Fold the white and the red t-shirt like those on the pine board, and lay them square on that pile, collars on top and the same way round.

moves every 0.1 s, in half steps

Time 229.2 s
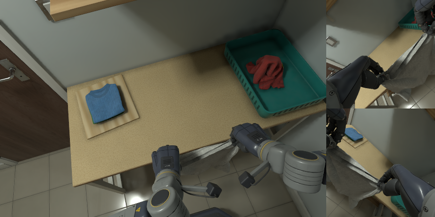C562 R545661300495599510459489591000t510554618i518549622m502561627r488551621l473552610e634630286 L495661287499599511507511401000t517457622i522443626m504445625r488449622l472447610e424630231

R498550508499498498500 L498550508497498499500
R499548510e500546500 L497548511e499542498
R498548513498500501500 L497548511498500501500e502542499
R495548512498500501500 L497548511498500501500e500534496
R498548513499500498500 L496548514e502528495
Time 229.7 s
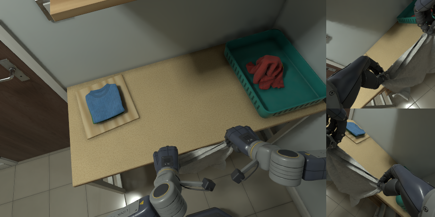C562 R544673303496600508458491590000t510554618i518549622m502561627r488551621l473552610e634640286 L494673290499600509508509401000t517457622i522443626m504445625r488449622l472447610e424641231

R498548513497500499500 L496548514497500499500
R495548516496500497500 L495548516496500500500
R495550521496500497500 L494550519496500500500
R493550524497500499500 L494550522497500499500
R494548526497502499500 L492548527497500499500e504518500
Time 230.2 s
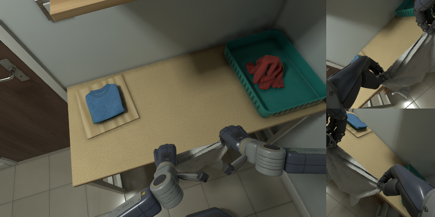C562 R543688309498600505458494591000t510554618i518549622m502561627r488551621l473552610e634648284 L492688295500600505508505400000t517457622i522443626m504445625r488449622l472447610e425649230

R492546527496500497500 L493546529496500500500
R491546530496500497500e489514504 L493544529496500500500
R492542532497500499500e489512504 L491542530
R491536534497500499500e489512504 L491536534497500499500
R491530534497500499500e485510506 L491530534497500499500
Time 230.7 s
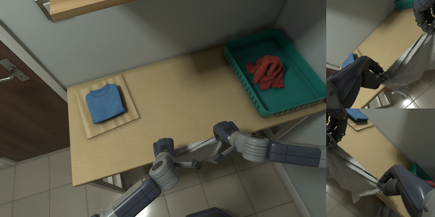C562 R540701319500600501458499591000t510554618i518549622m502561627r488551621l473552610e631652285 L490701305500600501508501400000t517457622i522443626m504445625r488449622l472447610e427653232

R490524535e483508507 L491524537
R489520538500500500500e481508508 L489522538500500500500
R491520541e481506508 L488520541
R489518547e478506510 L488518545
R487514548e474504512 L487514548
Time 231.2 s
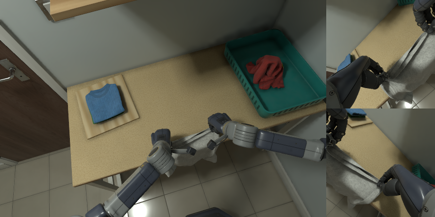C562 R537707331500600500458500591000t510554618i518549622m502561627r488551621l473552610e626654288 L487707317500600500508500400000t517457622i522443626m504445625r488449622l472447610e430654236

R488510545e479498511 L488510545
R490506540 L490506540
R493502529 L492502532
R494500519 L493500520
R498500508 L498498508
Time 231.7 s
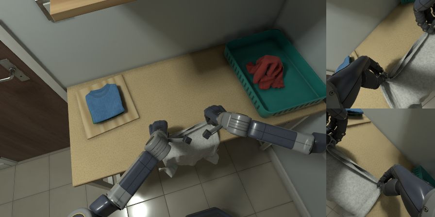C562 R535709340500600500458500591000t510554618i518549622m502561627r488551621l473552610e621654290 L484709327500600500508500400000t517457622i522443626m504445625r488449622l472447610e433655240

hold
R502498499
hold
L499500498
hold
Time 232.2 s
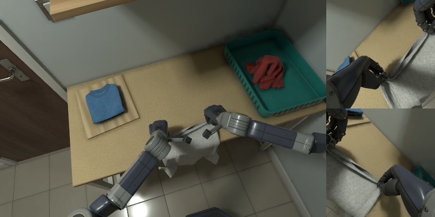C562 R535709340500600500458500591000t510554618i518549622m502561627r488551621l473552610e621654290 L484709327500600500508500400000t517457622i522443626m504445625r488449622l472447610e433655240

hold
hold
hold
hold
B501500500
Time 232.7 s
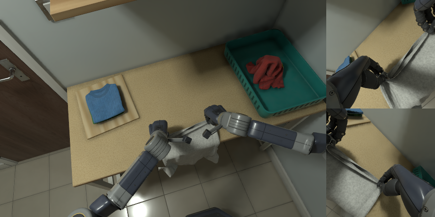C562 R535709340500600500458500591000t510554618i518549622m502561627r488551621l473552610e621654290 L484709327500600500508500400000t517457622i522443626m504445625r488449622l472447610e433655240

B507500500
B517500500
B527500501
B536500501
B543500501
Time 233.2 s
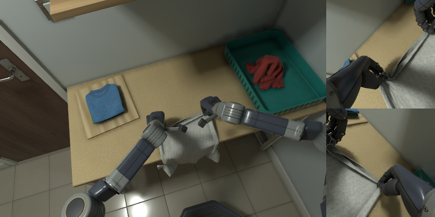C562 R531709353500600501458500591000t510554618i518549622m502561627r488551621l473552610e618654301 L480709340500600500508500400000t517457622i522443626m504446625r488449622l472447610e431655251

B547500501
B549500501
B548500501
B545500502
B540500502
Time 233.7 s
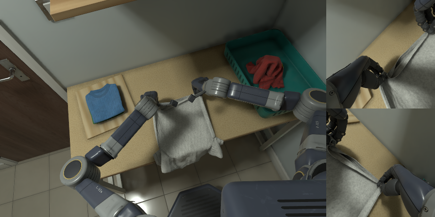C562 R523709379500600500457500590000t510554618i518549622m502561627r488551621l473552610e611654327 L473709365500600500509500400000t517457622i522443626m504446624r488449622l472447610e424655276

L500498496 B534500501
B525500500
B514500500
hold
hold
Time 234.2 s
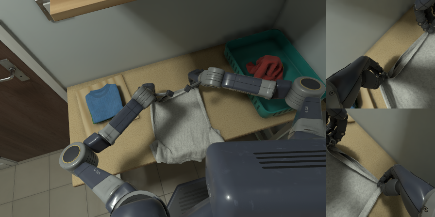C562 R521709388500600500457500590000t510554618i518549622m502561627r488551621l473552610e608654338 L470709374500600500509500400000t517457622i522443626m504446624r488449622l472447610e420655287

hold
hold
hold
hold
hold
